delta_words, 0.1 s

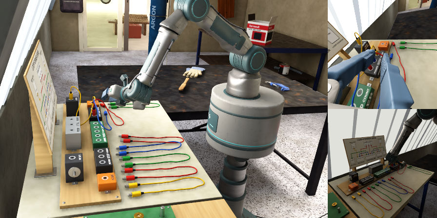R -203 526 1353, -55 42 72, 81 45 37, 20. Base. Camera 655, 3 38 92, 100 -7 0

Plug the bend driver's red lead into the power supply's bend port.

R up 14 away 21 tipnear 13 cw 12 tipleft 3 B500500500
